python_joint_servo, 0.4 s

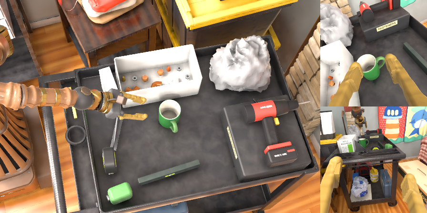R joints 139 58 17 139 64 -34 35, 337 -95 984, 19 98 -7, 92 -20 -32, 100. L joints 130 -11 -60 117 -15 10 -111, 384 635 1004, 22 84 -50, 97 -25 -1, 40. Torso joints 297. Camera 959 453 2438, -36 16 -92, 32 95 4
right.servo_j([2.419, 1.012, 0.302, 2.425, 1.110, -0.600, 0.612])
right.gripper.move(0.100)
left.servo_j([2.271, -0.189, -1.040, 2.043, -0.268, 0.173, -1.934])
left.gripper.move(0.040)
torso.move(0.297)

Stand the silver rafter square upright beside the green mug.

right.servo_j([2.418, 1.012, 0.303, 2.425, 1.110, -0.601, 0.612])
left.servo_j([2.188, -0.167, -1.031, 1.901, -0.149, -0.224, -1.797])
